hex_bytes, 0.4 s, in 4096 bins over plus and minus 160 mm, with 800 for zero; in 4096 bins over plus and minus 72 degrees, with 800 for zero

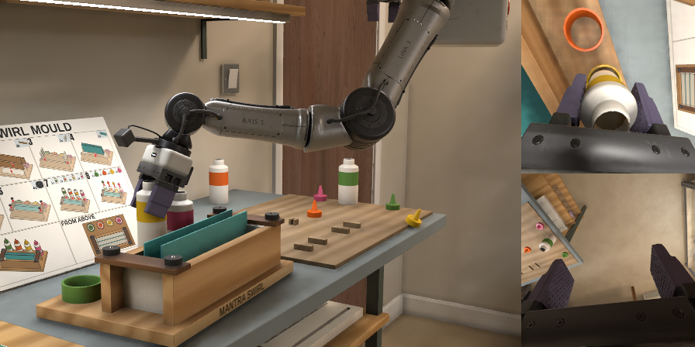R 380 -128 2193, 0 100 0, 73 0 69, 94. L -195 254 1192, -35 91 -23, -54 0 84, 50. Base. Camera 388, 0 16 99, 100 0 0

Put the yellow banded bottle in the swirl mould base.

8008008008008008000007CA8098B87F980C7FD8B6800800800
